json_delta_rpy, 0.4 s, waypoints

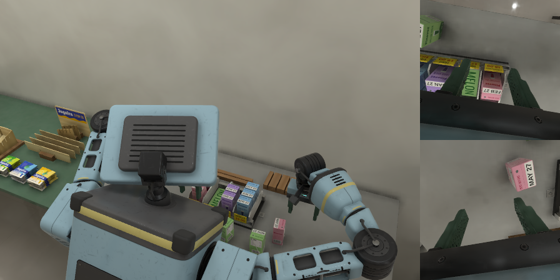R 457 -327 153, 0 0 -100, -1 100 0, 72. L 384 65 159, 0 0 -100, 6 100 0, 59. Base. Camera -403 -454 1104, 70 38 -61, 44 -90 -5

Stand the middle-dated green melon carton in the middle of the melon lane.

{"right": {"position": {"x": 0.3, "y": -0.4, "z": -0.3}}, "left": {"position": {"x": -5.5, "y": -49.7, "z": -14.7}, "rotation": {"roll": 0.0, "pitch": 0.1, "yaw": -37.5}, "grip": 0.65}, "base": {"forward": 0.1, "left": -0.1, "turn_left": 0.0}}
